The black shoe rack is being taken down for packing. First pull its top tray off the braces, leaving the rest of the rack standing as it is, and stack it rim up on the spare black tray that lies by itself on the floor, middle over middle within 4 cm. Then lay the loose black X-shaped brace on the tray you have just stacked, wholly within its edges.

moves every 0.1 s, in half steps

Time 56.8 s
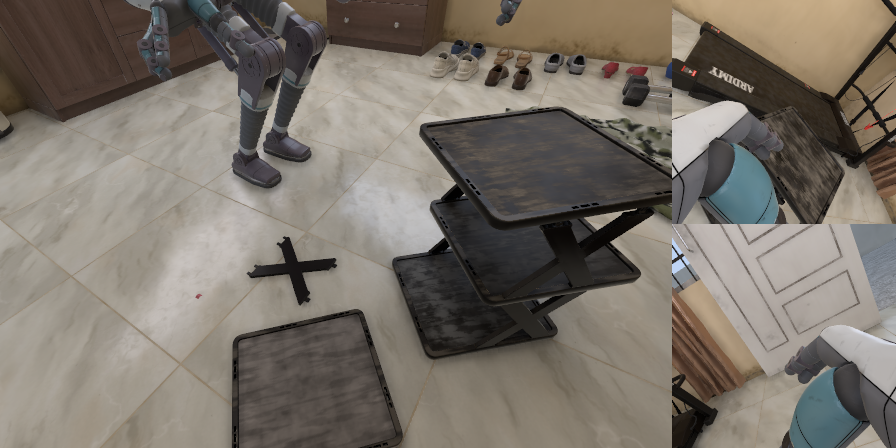C543 R444538392552548429422493438119t521486652i530630654m506630655e335505496 L568531447447539425415476547119t521513652i530370654m506370654e507536590

hold
R500506500 L500506500
R500516500e506514514 L500518500e505514505
R500530500e509528521 L500534500e508530508
R499544502e509538521 L499548502e508542508
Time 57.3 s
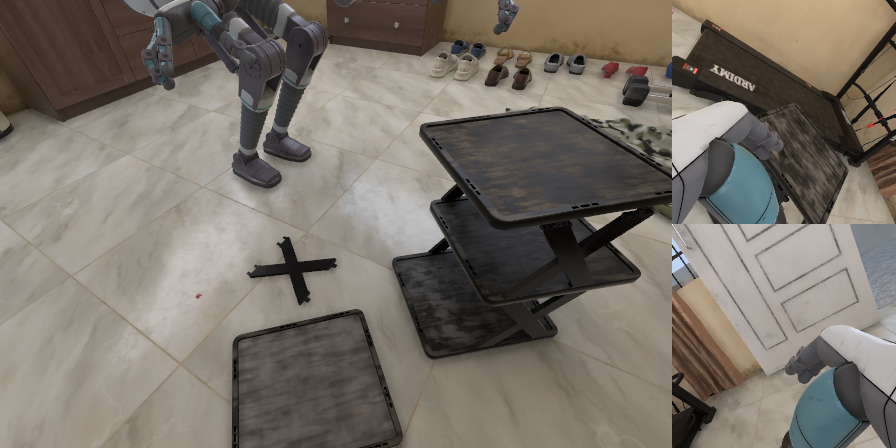C543 R444543392552548430422493438119t521486652i530630654m506630655e336508498 L568537447447539425415476547119t521513652i530370654m506370654e508539591

R500554500e510540517 L500554500499500502500e506546508
R498556499499500502500e510540515 L500556500e505546505
R500548500e508538510 L500550500e505546504
R500542500e506536508 L500542500e505546504
R500540500e504536507 L500540500e508546502
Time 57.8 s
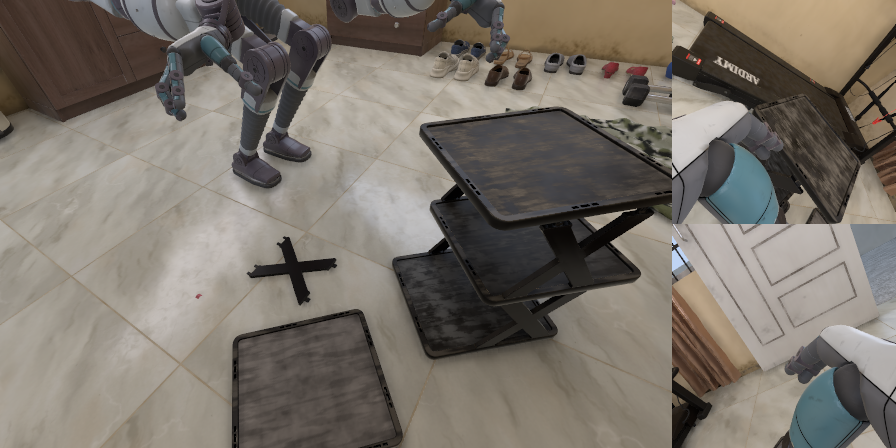C543 R444557392552548429422492438119t521486652i530630654m506630655e338518502 L568550447447539425415476547119t521513652i530370654m506370654e509551592

R500542500e504536507 L500540500e508546502
R500542500e506536508 L500542500e508546502
R500540500e504534507 L500540500e508546502
R500538500501500498500e505534505 L501538498e510546503
R501536498e504534507 L501534498e512546503
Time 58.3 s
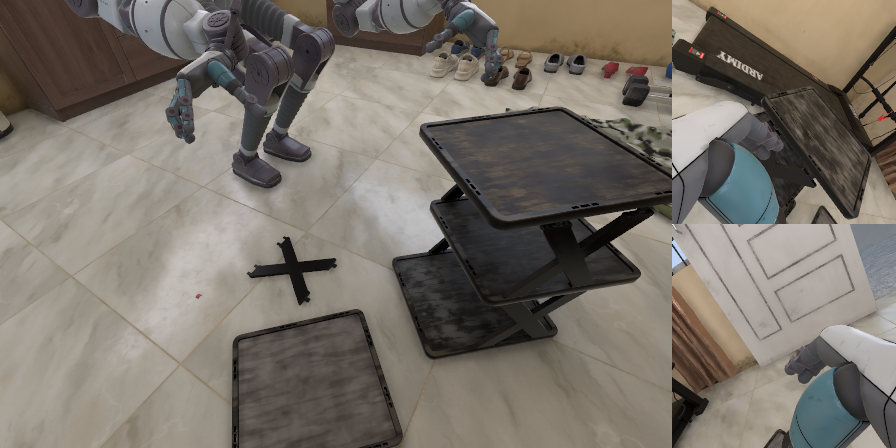C543 R444567392552548430422493437119t521486652i530630654m506630655e339528503 L568561447447539425415476547119t521513652i530370654m506370654e511564593

R501528498e504532507 L500524500501500498500e512544501
Re504520507 Le510526503
hold
hold
hold
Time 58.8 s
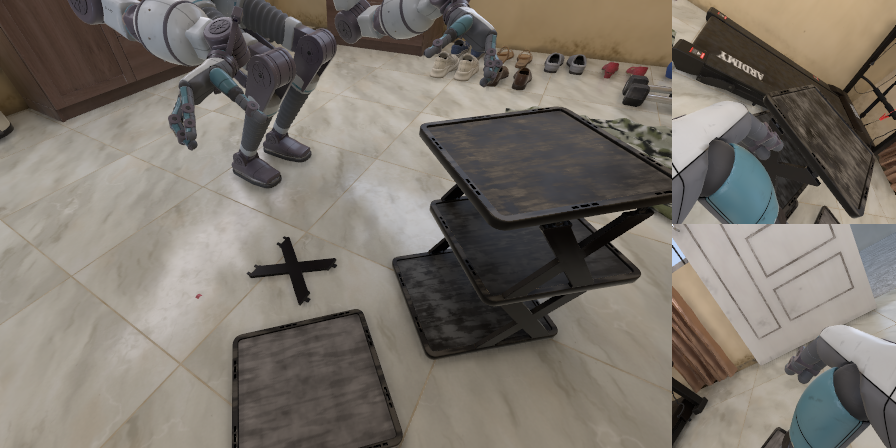C543 R444570392552548430422493438119t521486652i530630654m506630655e340532505 L568562447447540425415476547119t521513652i530370654m506370654e513569593

R502502501
Rt500501500i500499500m500499500
R509500498493494504500t500504501i500496501m500496500e490498475
R522498496485488508500t500507501i500493501m500493500e485500456
R542492491472476519500t500509501i500491501m500490500e483502441
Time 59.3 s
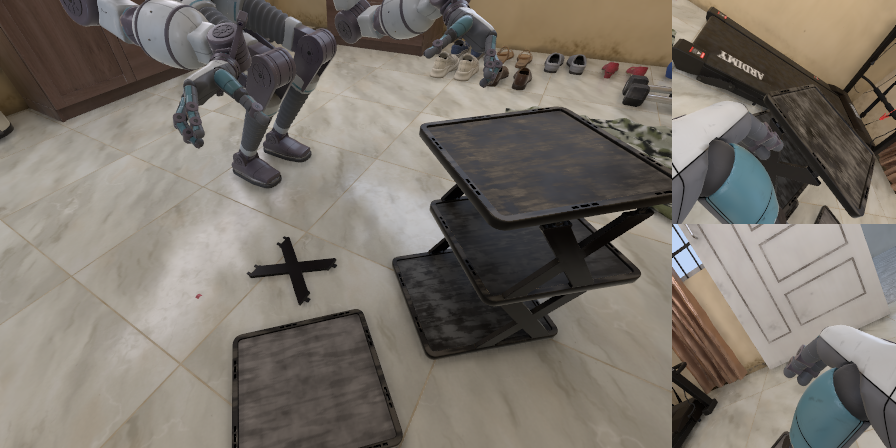C543 R447569391554545429427485434111t522492653i530623655m506625654e338532500 L568563447447540425415476547119t521513652i530370654m506370654e513569593

R564488486459462530500t500510500i500490500m500489500
R579486482446454537500t500510500i500490500m500489500
R583486484441450540500t500510500i500490500m500490500
R582486489437452541500t500511500i500490500m500490500e489502373
R579488493435456540500t500511500i500490500m500489500e493498365
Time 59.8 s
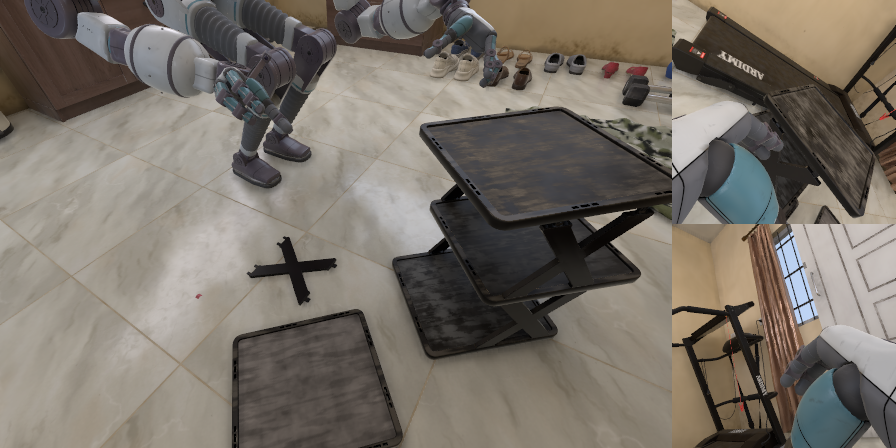C543 R468565388568532434470430435077t522509653i530606655m506607654e335534475 L568563447447540425415476547119t521513652i530370654m506370654e513569593

R576492496433460540500t500511500i500490500m500489500e502496366
R575492500431462539500t500510500i500490500m500489500e508492365
R570496501427466538500t500503500i500498500m500499500e514488367
R564498501425468538500t500497500i500499500m500499500
R560502502424472535500t500499500i500497500m500497500
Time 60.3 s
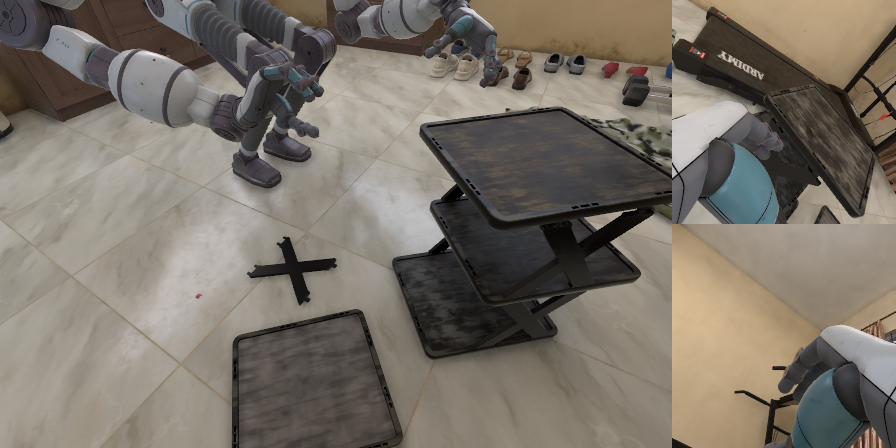C543 R487562388578517440514401491061t522516653i530598655m506598655e338532443 L568563447447540425415476547119t521513652i530370654m506370654e513569593

R555508503423474533500t500504500
R552512500421476532500e531472386
R549512497419478532500t500505500i500496500m500498500e531466388
R545514494419480530500t500513498i500491498m500495499e532464399
R540518490418482527500t500501500i500501500m500501500e534464408
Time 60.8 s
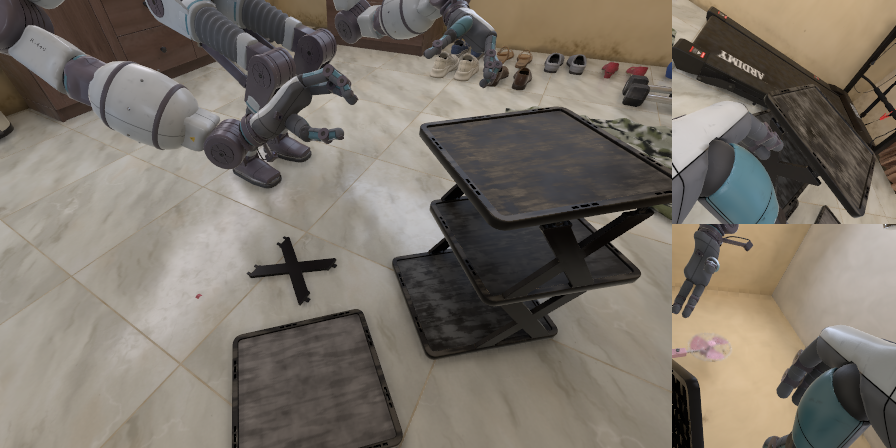C543 R499564388585500448534423555047t522524653i530590654m506593654e346526416 L568563447447540425415476547119t521513652i530370654m506370654e513569593

R537520485416484525500i500504500m500502500e534462414
R534522482417484523500e532462420
R531522477416486520500e531458424
R528522473414486520500
R526522466414486518500
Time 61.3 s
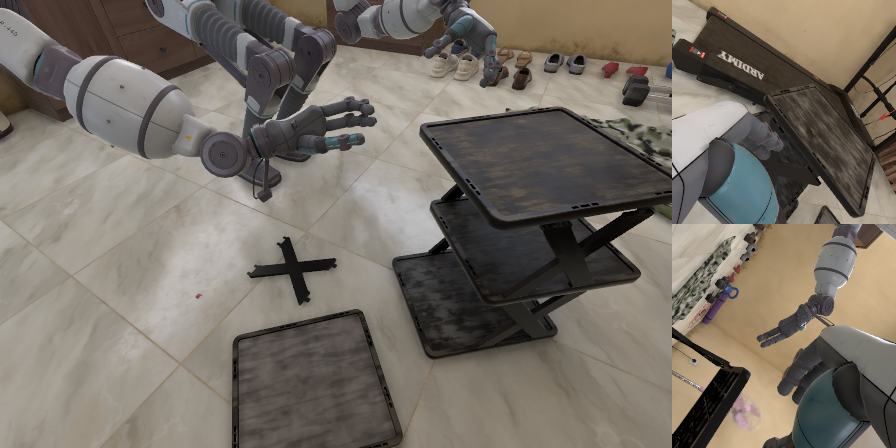C543 R509570383593481469532500595051t522522653i530594655m506595654e354517397 L568563447447540425415476547119t521513652i530370654m506370654e513569593

R523520461417486516500
R520520458417488516500
R519518453415488514500
R516516450415486514500
R513512444415486514500
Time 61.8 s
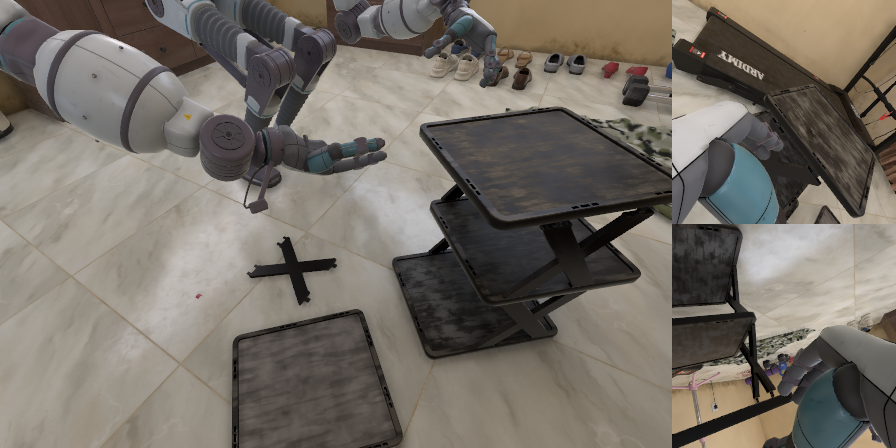C543 R514575372598479497518571568052t522522653i530594655m506595654e361506383 L568563447447540425415476547119t521513652i530370654m506370654e513569593

R513506439416486512500
R513504439416486512500
R520506443424488512500
R530506452437490510500
R547508465457492507500e542498474
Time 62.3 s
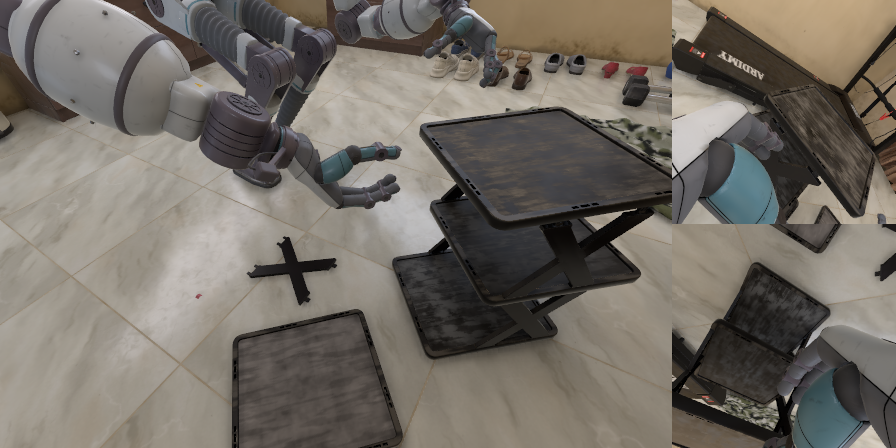C543 R519577359598493519505599509052t522522653i530594655m506595654e369494373 L568563447447540425415476547119t521513652i530370654m506370654e513569593

R563512476474496505500e545532487
R564514486487500503500e542548497
R553512496e535542499
R532506498e523522498
R513502499499500502500e509506498
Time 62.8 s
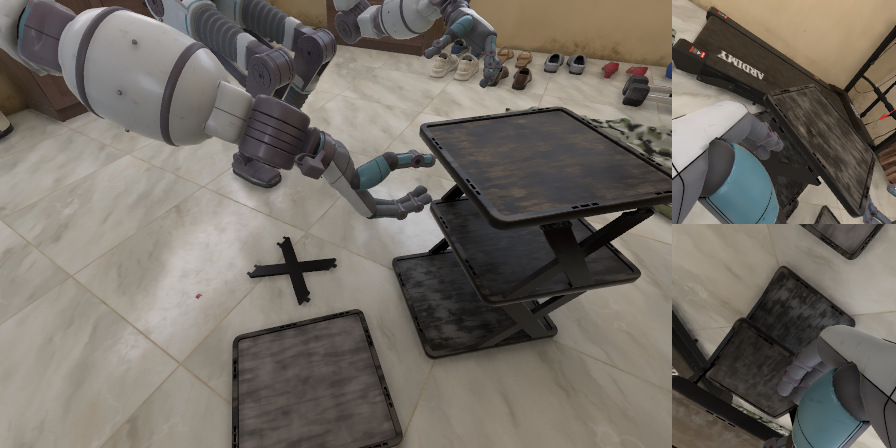C543 R532579356598496520504600501052t522522653i530594655m506595654e379503371 L568563447447540425415476547119t521513652i530370654m506370654e513569593

hold
hold
R508500494t500501500
R520498489t500504500i500496500m500496500
R536498483500502500500t500506500i500495500m500495500
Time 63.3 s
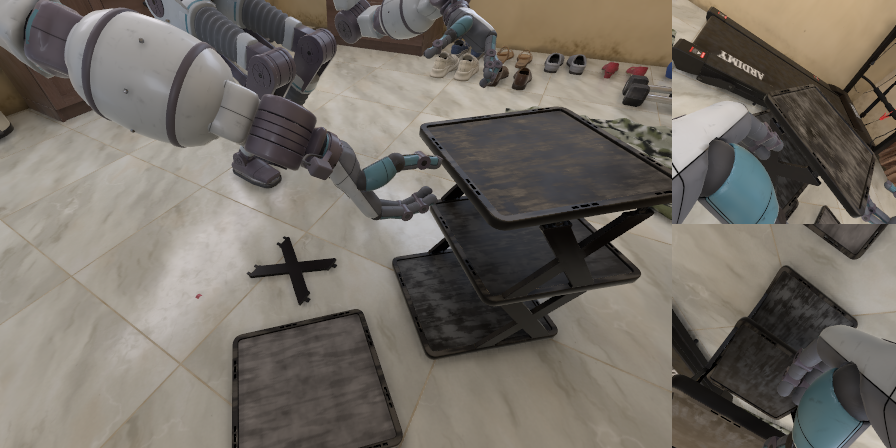C543 R535579355598497521503600500047t522524653i530592655m506592654e380504371 L568563447447540425415476547119t521513652i530370654m506370654e513569593

R548496478i500495500m500495500
R549498489502502501500i500498500m500499500
R546500498t500509498i500494499m500498499
R542500505t500502500i500498500m500497500
R538500506t500503500i500496500m500496500
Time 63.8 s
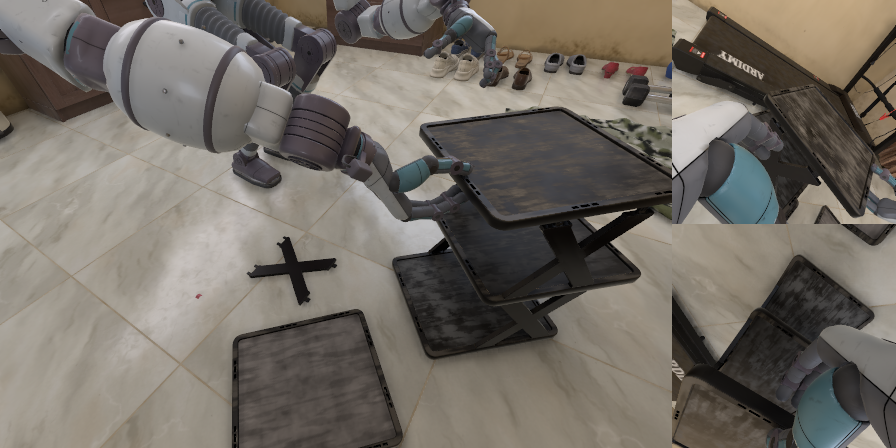C543 R547579353598496519503600501034t522532653i530586654m506587654e389510370 L568563447447540425415476547119t521513652i530370654m506370654e513569593

R528500505i500497501m500496501
R519500505t500503500i500496500m500496500
Rt500503500i500496500m500495500
Rt500508498i500494498m500497499
R500500500t500499500i500499500m500499500
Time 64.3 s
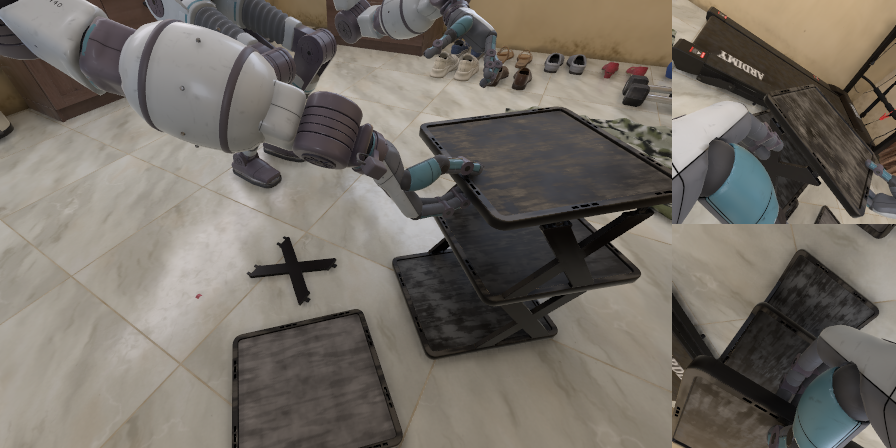C543 R550579354598497519503600501022t522537652i530579654m506581654e393512370 L568563447447540425415476547119t521513652i530370654m506370654e513569593

Rt500501501i500499501m500498501
Rt499500501i500498501m500496501
Rt500503500i500495500m500495500
Rt500505500i500494500m500494500
Ri500495500m500494500
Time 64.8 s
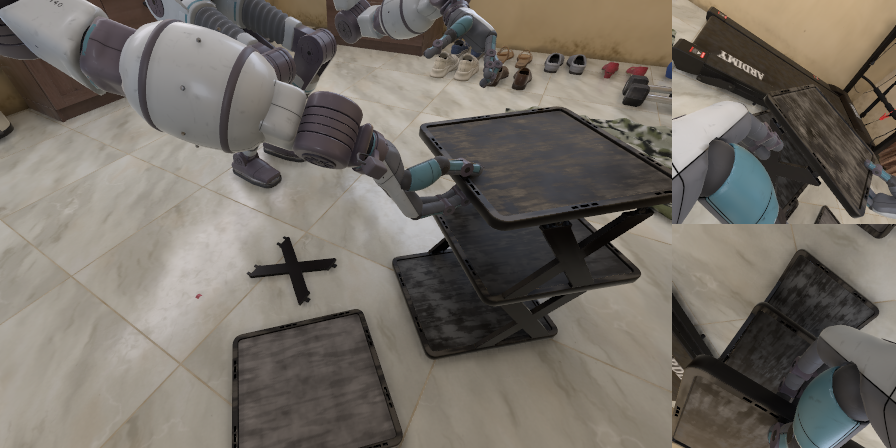C543 R551579354598497519503600501017t522538653i530575655m506576655e393512370 L568563447447540425415476547119t521513652i530370654m506370654e513569593

Rt500499500i500494500m500495500
Ri500494500m500494500
Ri500494500m500494500
Ri500494500m500494500
Rt500506499i500496499m500498499
